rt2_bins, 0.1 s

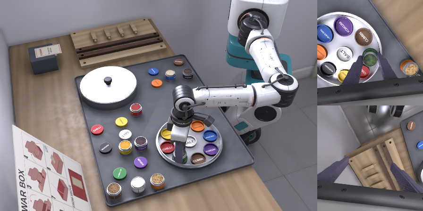R 514 -107 253, 0 0 -100, 0 100 0, 128. L 222 648 41, 0 0 -100, -2 100 0, 44. Base. Camera 100 1378 983, 19 -69 -69, -97 -25 -1

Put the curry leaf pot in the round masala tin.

0 128 128 128 128 128 128 0 128 128 128 128 128 128 139 128 128 128
